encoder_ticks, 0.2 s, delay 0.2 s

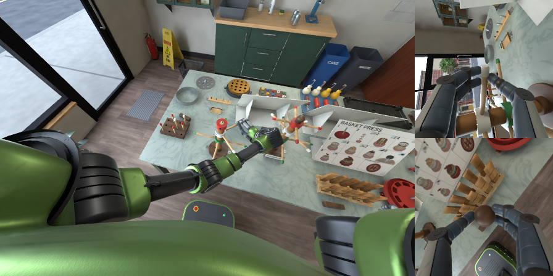R joints 88 25 80 68 -107 70, 269 -757 214, 51 -19 -84, -75 -57 -33, 28, tips 0 -23 145, 12 22 146, -12 22 146. L joints -49 33 64 -35 -97 84, 609 -83 233, 72 64 -26, -23 -14 -96, 8, tips 0 14 145, 12 -12 146, -12 -10 146. Torso joints 729. Base. Camera 98 9 898, 49 10 -86, 20 -98 0
3048,2329,2964,2817,831,2849,28,0,-23,145,12,22,146,-12,22,146,1494,2419,2782,1647,940,3005,8,0,14,145,12,-12,146,-12,-10,146,729,0,0,2048

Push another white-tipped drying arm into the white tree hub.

3048,2329,2963,2817,831,2849,13,0,-4,138,12,6,141,-12,6,141,1494,2408,2791,1643,926,2995,0,0,7,142,12,-4,144,-12,-5,144,729,0,0,2048
